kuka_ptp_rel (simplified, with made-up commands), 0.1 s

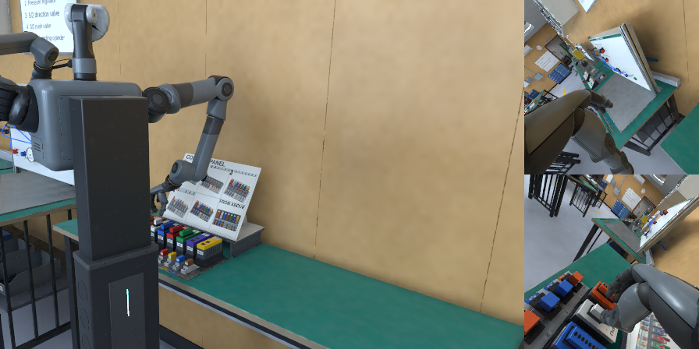R joints -29 108 -57 128 -79 -38 148, 201 -313 145, 8 1 -100, 96 27 8, 24, tips 17 26 123, 25 67 125, 6 67 125, -13 40 66. L joints 107 40 -75 76 -102 81 -120, 606 -51 551, 0 0 -100, -100 0 0, 96, tips 17 13 122, 29 -106 123, 6 -107 125, -18 -107 121. Torso joints 814. Base. Camera -1183 474 694, 69 -68 -24, -69 -72 4

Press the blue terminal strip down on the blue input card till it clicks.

R: PTP_REL {A1 0.01, A2 0.00, A3 -0.01, A4 -0.03, A5 -0.05, A6 0.01, A7 0.07}
R: GRIP(24.0)
